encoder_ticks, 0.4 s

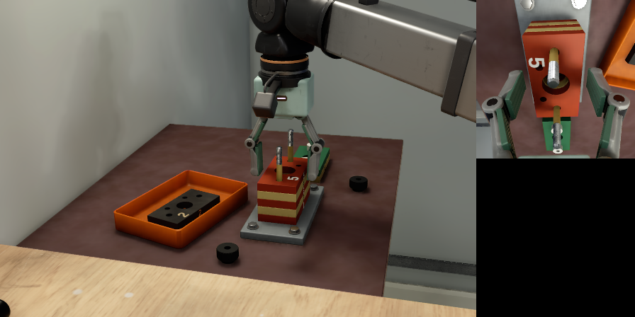R joints 33 99 146 146 0 -99 56, 675 -402 72, 0 0 -100, 100 2 0, 67. Torso joints 513. Base. Camera 490 371 399, 29 -89 -36, -95 -30 -3
2420,3174,146,146,2047,922,2688,67,513,0,0,2048

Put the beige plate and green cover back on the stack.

2435,3238,159,159,2048,859,2488,75,513,0,0,2048
